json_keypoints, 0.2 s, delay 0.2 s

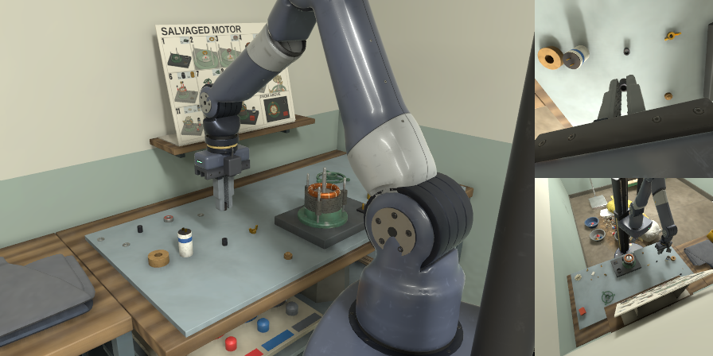R 485 -143 127, 1 1 -100, -33 -94 -1, 11. Base. Camera -30 577 514, 46 -82 -35, -87 -49 0
{"arm": {"points": [483.9, -143.5, 246.7, 489.7, -128.4, 126.8, 479.4, -157.4, 126.6]}, "base": [0.0, 0.0, 0.000]}

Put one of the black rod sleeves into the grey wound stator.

{"arm": {"points": [446.8, -235.7, 269.9, 450.7, -225.5, 150.0, 444.1, -244.4, 149.9]}, "base": [0.0, 0.1, 0.000]}
